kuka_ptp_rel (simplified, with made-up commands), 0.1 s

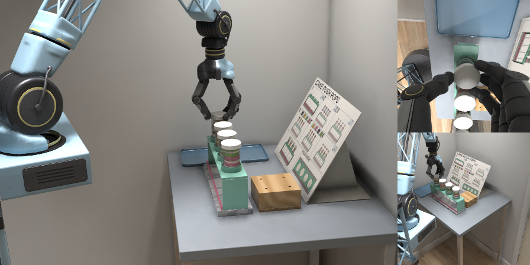R joints -16 32 10 106 -7 43 45, 646 253 213, 0 0 -100, 96 -27 0, 49, tips 0 -30 175, 30 30 178, 0 42 179, -30 23 176. Torso joints 620. Base. Camera -35 -1367 761, 34 88 -33, 93 -37 -4

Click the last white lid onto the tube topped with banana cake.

PTP_REL {A1 -0.05, A2 0.29, A3 -0.07, A4 0.00, A5 -0.05, A6 -0.28, A7 0.03}
GRIP(33.9)
SET_thumb({thumb_x 0.0, thumb_y -2.7, thumb_z 1.0})
SET_middle({middle_x 0.0, middle_y 2.4, middle_z 0.4})
